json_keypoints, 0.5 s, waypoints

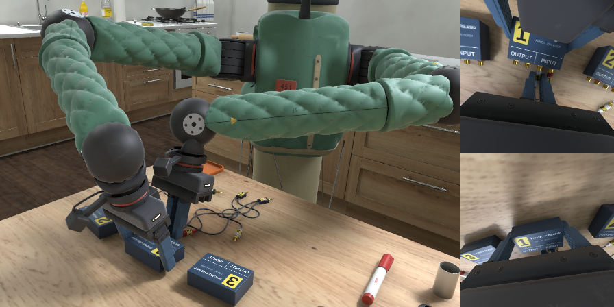R 865 -289 24, -23 14 -96, -54 -84 0, 90. L 799 -261 25, 24 -14 -96, -52 -85 0, 11. Camera 1436 -105 447, -92 -8 -37, -10 99 4
{"right": {"points": [892.9, -306.5, 139.5, 894.8, -242.8, 23.9, 836.0, -335.5, 23.9]}, "left": {"points": [770.2, -244.1, 140.7, 790.9, -274.3, 25.4, 806.8, -248.2, 25.4]}}

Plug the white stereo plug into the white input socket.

{"right": {"points": [893.1, -306.9, 133.8, 900.7, -236.7, 17.6, 832.3, -344.6, 18.2]}, "left": {"points": [770.6, -245.2, 136.8, 787.2, -281.7, 21.4, 810.9, -242.8, 21.5]}}
